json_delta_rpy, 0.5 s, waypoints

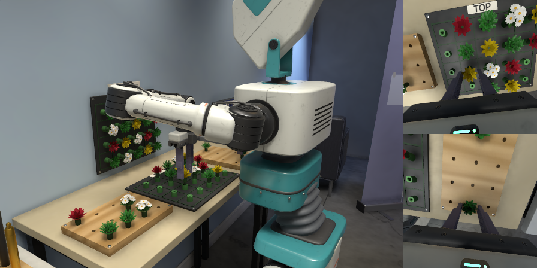R 366 -338 62, 0 0 -100, 10 -100 0, 47. L 382 63 71, 0 0 -100, 10 -100 0, 45. Base. Camera -281 837 489, 58 -77 -25, -80 -60 0

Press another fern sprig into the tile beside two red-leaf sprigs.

{"right": {"position": {"x": -0.2, "y": 0.8, "z": -7.2}, "rotation": {"roll": 0.1, "pitch": -0.1, "yaw": 0.0}, "grip": 0.33}, "left": {"position": {"x": 0.1, "y": -0.1, "z": -14.2}, "rotation": {"roll": 0.0, "pitch": -0.1, "yaw": -0.1}, "grip": 0.33}}
